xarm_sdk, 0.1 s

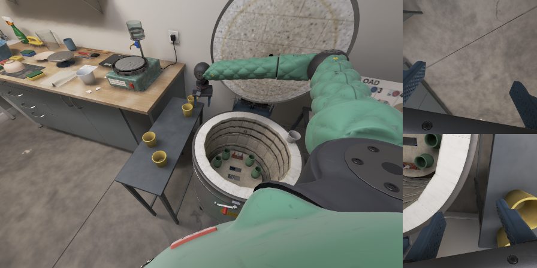R 761 -412 658, 0 0 -100, 50 87 0, 66. L 592 693 1052, 0 0 -100, 0 100 0, 110. Base. Head -30 50. Camera 128 -37 1266, 55 -32 -77, -50 -87 0
right.set_servo_cartesian([761.3, -412.0, 657.6, -179.9, -0.1, 150.1])
right.set_gripper_position(512)
left.set_servo_cartesian([592.0, 693.1, 1052.2, -180.0, -0.1, -180.0])
left.set_gripper_position(850)
base.move(0.0, 0.0, 0.0)
head.move(-30.0, 50.0)

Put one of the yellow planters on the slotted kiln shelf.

right.set_servo_cartesian([810.7, -387.4, 655.0, -180.2, -0.1, 152.6])
left.set_servo_cartesian([592.1, 693.2, 1052.1, -180.0, -0.1, -180.0])
